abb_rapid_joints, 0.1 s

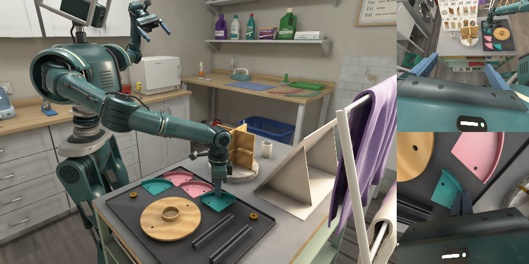R joints 76 37 -100 61 -91 69 -156, 564 -296 32, 0 0 -100, -3 100 0, 2. L joints 49 89 20 126 -53 92 -3, 277 283 538, 61 -48 -63, -75 -61 -26, 110. Torso joints 497. Base. Camera 535 -978 532, -5 93 -37, 100 5 -1
T_ROB_R: MoveAbsJ [76.3,36.7,-99.6,60.9,-91.0,69.2,-156.4], vmax, fine, tool0;
T_ROB_R: g_MoveTo 1.9;
T_ROB_L: MoveAbsJ [49.4,88.9,20.1,125.5,-53.4,92.2,-2.9], vmax, fine, tool0;
T_ROB_L: g_MoveTo 110.0;
Set_torso [497.3];
Set_base [0.0,0.0,0.0];

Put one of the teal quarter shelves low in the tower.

T_ROB_R: MoveAbsJ [78.7,38.7,-99.2,65.2,-91.1,71.5,-148.7], vmax, fine, tool0;
T_ROB_R: g_MoveTo 0.0;
Set_base [0.0,-0.1,0.0];
